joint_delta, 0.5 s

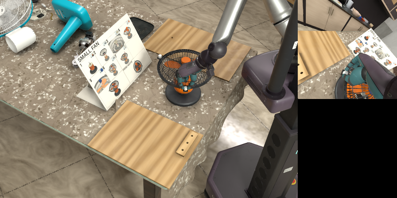R joints -22 50 53 128 49 -37 -70, 206 393 195, 0 0 -100, 40 91 0, 2, tips 15 34 124, 16 59 125, 6 43 71, -10 40 63, -21 39 57. Torso joints 790. Base. Camera -838 946 1391, 64 -23 -74, -35 -94 -1

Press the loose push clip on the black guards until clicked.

R502492502501507505497498t501516494i502486495m500500495r500500495l500501496 B500500500
